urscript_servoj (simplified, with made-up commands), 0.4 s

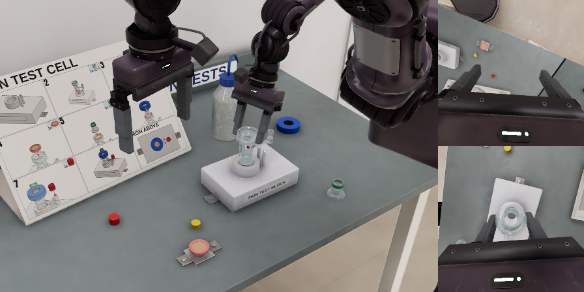R joints 102 22 -118 103 -46 9 80, 440 19 152, -1 32 -95, 100 4 0, 53. L joints 18 139 -10 119 -75 46 113, 326 431 413, 0 0 -100, 0 100 0, 110. Torso joints 895. Base. Camera -165 915 844, 51 -66 -56, -78 -63 3
right: servoj([1.7807, 0.3787, -2.0661, 1.7982, -0.7965, 0.1624, 1.3921])
right: rq_move(132)
left: servoj([0.3089, 2.4194, -0.1693, 2.0719, -1.3164, 0.8042, 1.9672])
left: rq_move(0)
set_torso([0.895])
set_base([0.000, 0.000, 0.0000])

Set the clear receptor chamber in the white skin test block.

right: servoj([1.7335, 0.3651, -2.0850, 1.7698, -0.7714, 0.1311, 1.3668])
right: rq_move(137)
left: servoj([0.3099, 2.4196, -0.1700, 2.0723, -1.3165, 0.8040, 1.9669])
set_base([0.000, 0.000, 0.0002])
